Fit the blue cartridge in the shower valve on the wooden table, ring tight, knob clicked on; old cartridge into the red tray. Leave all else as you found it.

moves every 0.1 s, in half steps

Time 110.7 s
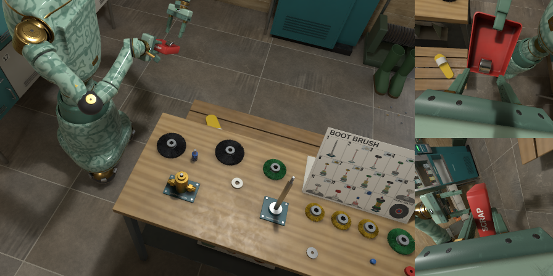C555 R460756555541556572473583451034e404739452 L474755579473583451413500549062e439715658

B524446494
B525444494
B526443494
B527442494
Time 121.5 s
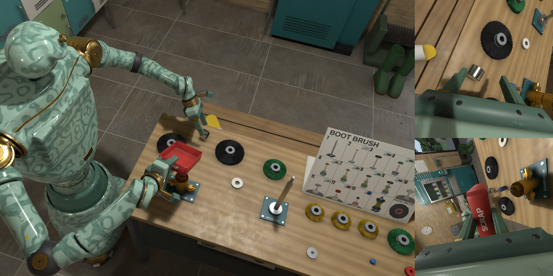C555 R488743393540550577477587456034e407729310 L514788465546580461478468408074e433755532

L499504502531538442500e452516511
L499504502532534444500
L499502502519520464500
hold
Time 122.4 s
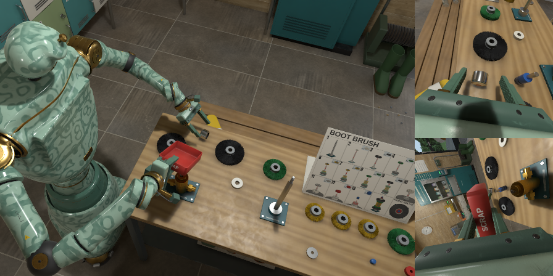C555 R488743393540550577477587456034e407729310 L514789465565567463450500413074e425758534

L500500500
hold
L500500500
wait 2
L504518501
L506538502
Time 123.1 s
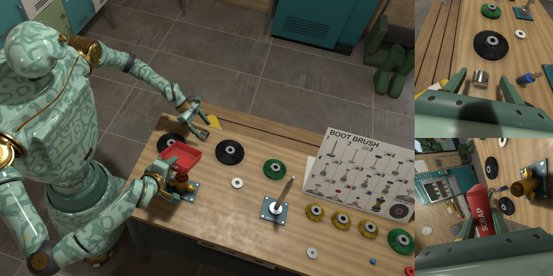C555 R488743393540550576477587456034e407729310 L514792465565567463450500413074e425758534

L509546501
L509544501e494516484
L504532501e494514487
L500520500e494508494
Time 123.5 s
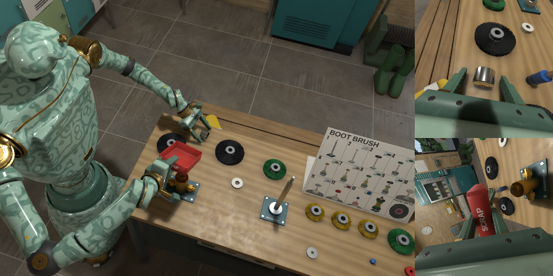C555 R488743393540550577477587456034e407729310 L516800465565567463450500413074e424761531

L498508499e497502498
Le498500499
hold
L499500502500500500460
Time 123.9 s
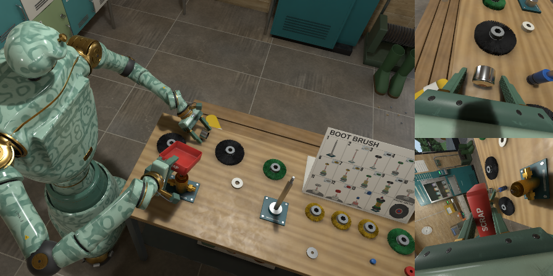C555 R488743393540550577477587456034e407729310 L516801465565567463450500413074e424761531

L499500502500500500460
L499498502500500500460
L500498500500500500490
L500498500500500500490
L498498499500500500490
hold
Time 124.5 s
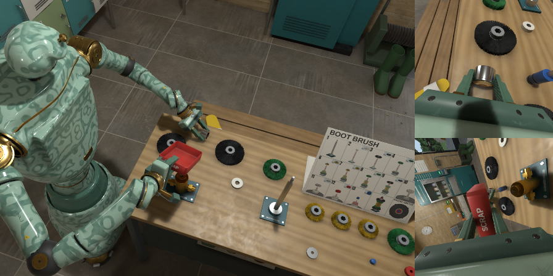C555 R488743393540550577477587456034e407729310 L516801465565567463450500413043e424761531

hold
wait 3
L500472500483484511500
L498448499466466523500
L496454499457456529500e492518483
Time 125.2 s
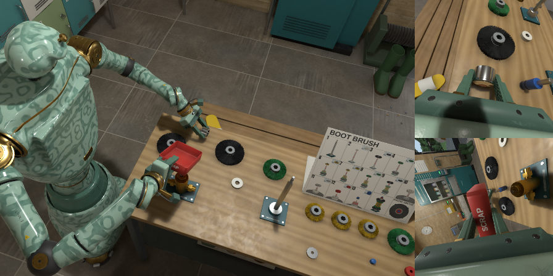C555 R488743393540550577477587456034e407729310 L516795465564567463462485409043e424761530

L496474499453454531500e487526472
L497488498453452531500
L497492498455450532500
L494496498453450534500
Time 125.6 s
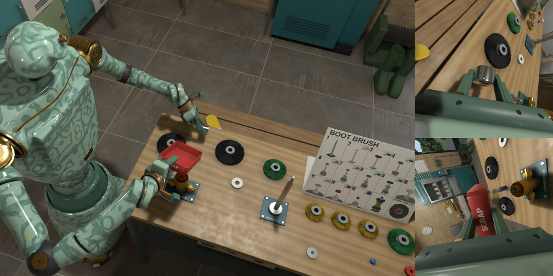C555 R488743393540550576477587456034e407729310 L515792465561569461503449414043e421767524

L494496498456450533500e489526462
L496500499456450533500
L497500498455450535500
L494500498454448537500e492520458
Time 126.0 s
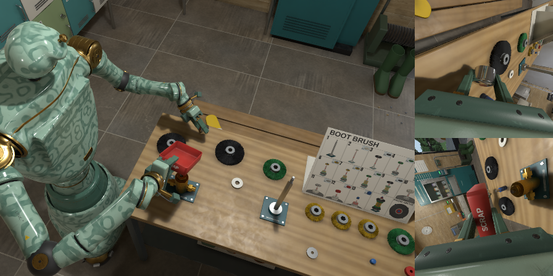C555 R488743393540550577477587456034e407729310 L514791465558571459546430445043e419772516

L494500498453444538500
L494500498452440540500
L495502497451438542500e494518451
L495504497451438542500
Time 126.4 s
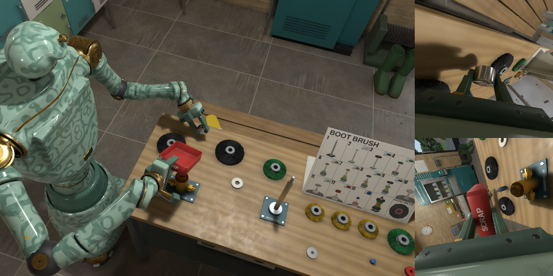C555 R488743393540550577477587456034e407729310 L513792464555572458576436490043e417776506

L494506498451438544500
L494508498451438544500e498512448
L496514499454438544500e496512445
L497530498458442542500e494510448
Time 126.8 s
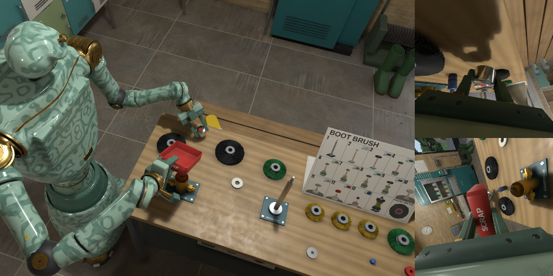C555 R488743393540550577477587456034e407729310 L512794464551573455581476553043e417779495

L497542498464448536500
L498534499478468522500
L499518502
L499510502
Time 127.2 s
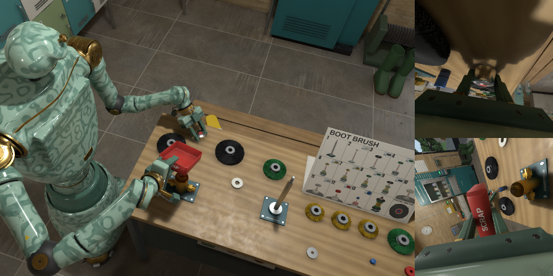C555 R488743393540550577477587456034e407729310 L512801464549574454568500573043e415780489

L497510501500500500500
L498508499
hold
hold
L498504499
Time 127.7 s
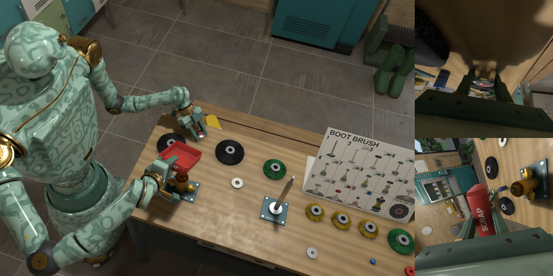C555 R488743393540550577477587456034e407729310 L512801464550574454568500574043e415780490

L498502499502502501529
hold
L500498500
hold
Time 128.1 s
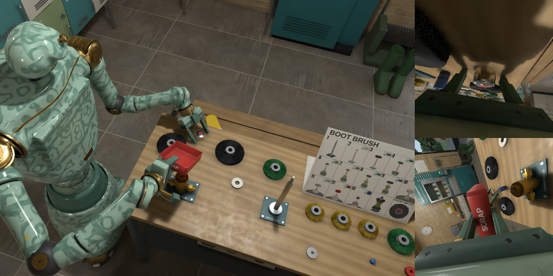C555 R488743393540550577477587456034e407729310 L512802464549574454568500573072e415780490

L499490502
L491454506501502498500
L487416508506510494460e515494517
L489408498515530484500e527490528
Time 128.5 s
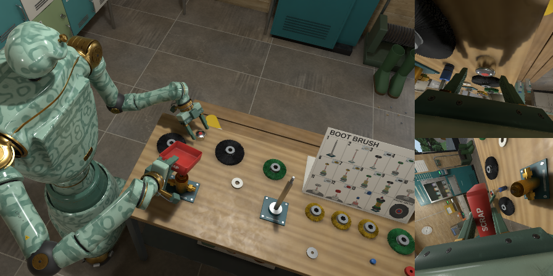C555 R488743393540550577477587456034e407729310 L511795465549574454569499572072e417779492

L496420485523550472500e535486538
L499438476528562468500e538484540
L502446472530564465500e541482537
L501452469529564464500e539482531
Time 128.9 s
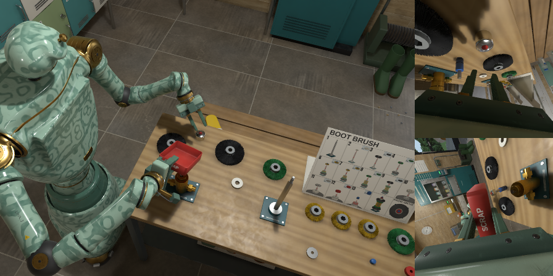C555 R488743393540550577477587456034e407729310 L510778460546573450588468534032e424776499

L501452469526564464500e541480525
L502452468526562464500e542478520
L500454467527562463500e541476515
L497456462525562462500e541478508
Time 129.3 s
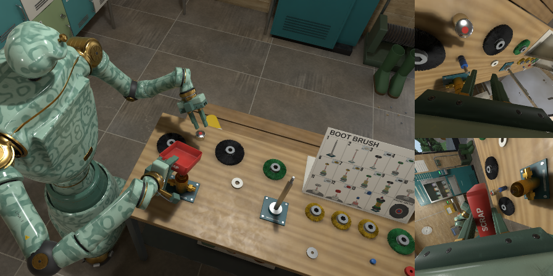C555 R488743393540550576477587456034e407729310 L511768453541573445580443484032e433771504

L496456459525562462500e542478502
L495456453525562462500e544478495
L493458450524562463500e544476488
L490460443523562462500e542478480
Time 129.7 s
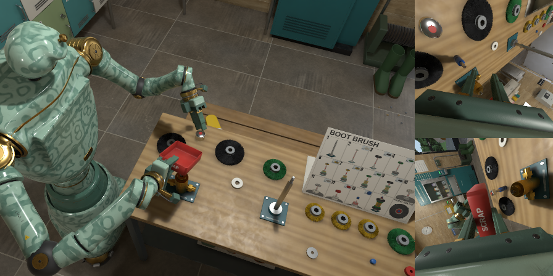C555 R488743393540550576477587456034e407729310 L509759443535573441544432442032e443766503

L487460436521562461500e541478474
L484462430521562461500e542478466
L483464424521562461500e540476457
L483464421519564460500e538476453
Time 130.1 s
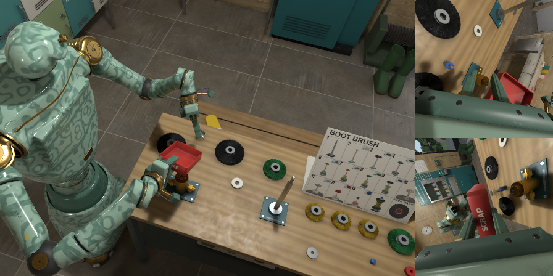C555 R488743393540550576477586456034e407729310 L507753431529574439499437423032e452761496

L483466428518560462500e534476453
L488480456511536476500
L496492485
hold
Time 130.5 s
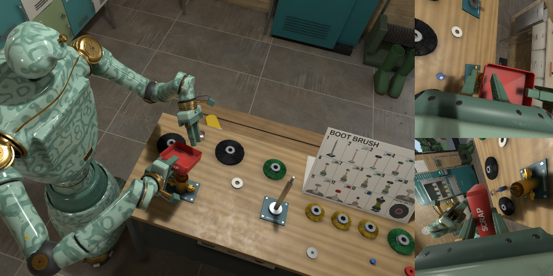C555 R488743393540550577477587456034e407729310 L504747418524575439460450423032e457758489

hold
L492512494
L486526488
L484534485
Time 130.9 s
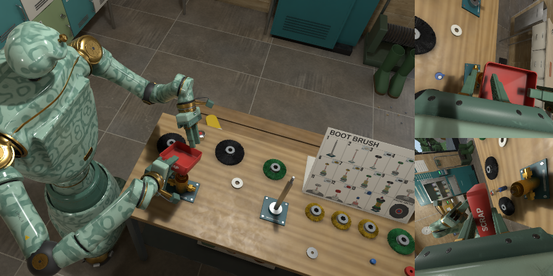C555 R488743393540550577477587456034e407729310 L504749417524575438460450423032e455760489

L486532486
L488524489
L491516492
L494514491e486512488
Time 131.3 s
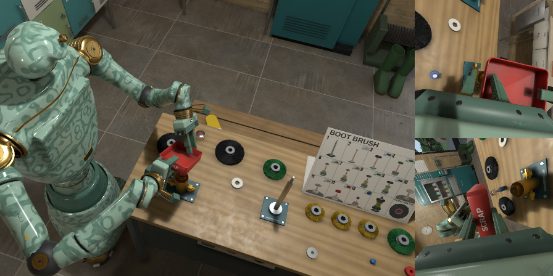C555 R488743393540550577477587456034e407729310 L501755415524575438460450423032e451763487

L497514493
L498508496
hold
hold
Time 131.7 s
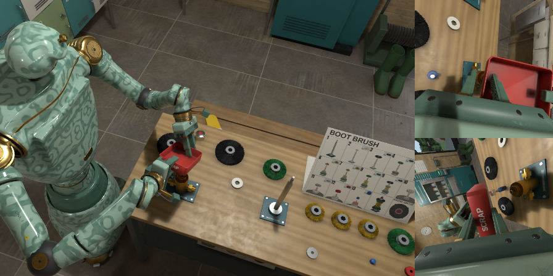C555 R488743393540551576476586455034e407729310 L501757413524575438460449423032e449765486

L497500501500498500468
hold
L499500502500500500500
hold
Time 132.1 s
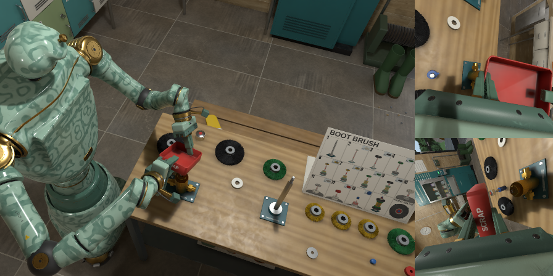C555 R488743393540551576476586455034e408729310 L500757413525575438461449423002e449765486

hold
hold
R498496499501500498532
hold
hold
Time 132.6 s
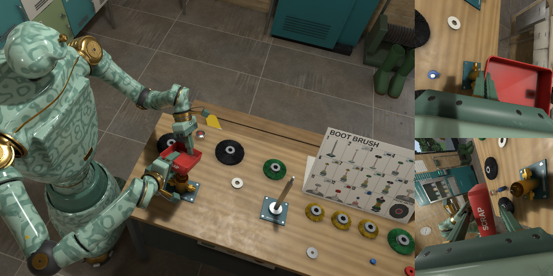C555 R488743393540551576476586455066e408729310 L500758414525575438461449423002e449765486

R497500501503500499500
R492492487
R480478465
R467474445497504505506
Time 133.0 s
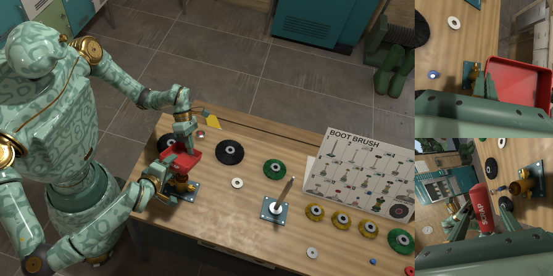C555 R486741389541550577476587456066e405728308 L500758414525575438461449423002e449765486

R459484435493510514500
R454506431488522528500 L517502489507500497500
R450532431483538544500 L550512468519500489500
R446548426480552549500 L573518455530498484500e538464436
